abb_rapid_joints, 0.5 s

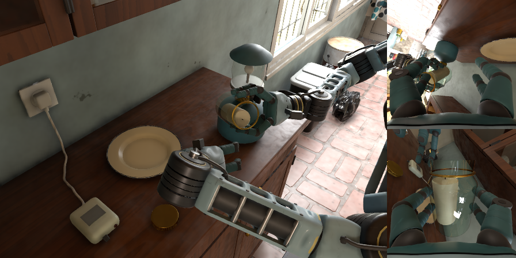R joints 45 -6 -87 90 -44 -38 109, 404 304 208, 59 80 8, 27 -29 92, 70, tips 19 -41 130, 19 45 131, -19 45 131, -19 -41 131. L joints -23 58 44 91 -64 99 32, 373 445 177, 29 -77 -57, 80 52 -29, 85, tips 19 51 131, 19 -51 131, -19 -51 131, -19 51 131. Torso joints 739. Camera 102 838 661, 49 -58 -65, -76 -65 1
T_ROB_R: MoveAbsJ [45.2,-5.8,-87.0,89.9,-44.5,-38.2,108.6], vmax, fine, tool0;
T_ROB_R: g_MoveTo 70.2;
T_ROB_R: Set_thumb [18.6,-41.3,130.0];
T_ROB_R: Set_index [18.6,45.1,131.1];
T_ROB_R: Set_middle [-18.6,44.6,131.1];
T_ROB_R: Set_ring [-18.6,-41.3,130.8];
T_ROB_L: MoveAbsJ [-23.3,58.1,43.5,90.7,-63.9,98.7,32.4], vmax, fine, tool0;
T_ROB_L: g_MoveTo 85.4;
T_ROB_L: Set_thumb [18.9,50.7,131.3];
T_ROB_L: Set_index [18.6,-50.9,130.9];
T_ROB_L: Set_middle [-18.6,-51.0,131.0];
T_ROB_L: Set_ring [-18.6,50.8,130.9];
Set_torso [738.6];

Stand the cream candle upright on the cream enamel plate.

T_ROB_R: MoveAbsJ [46.7,-9.8,-87.1,82.5,-59.4,-41.8,107.8], vmax, fine, tool0;
T_ROB_R: g_MoveTo 55.1;
T_ROB_R: Set_thumb [18.6,3.8,115.0];
T_ROB_R: Set_index [18.6,-22.8,95.1];
T_ROB_R: Set_middle [-18.6,-22.7,95.1];
T_ROB_R: Set_ring [-18.6,22.1,97.0];
T_ROB_L: MoveAbsJ [-20.0,46.0,44.0,102.3,-56.5,95.9,23.7], vmax, fine, tool0;
T_ROB_L: g_MoveTo 85.5;
T_ROB_L: Set_index [18.6,-50.8,130.8];
T_ROB_L: Set_middle [-18.6,-51.3,130.9];
T_ROB_L: Set_ring [-18.6,50.7,130.8];
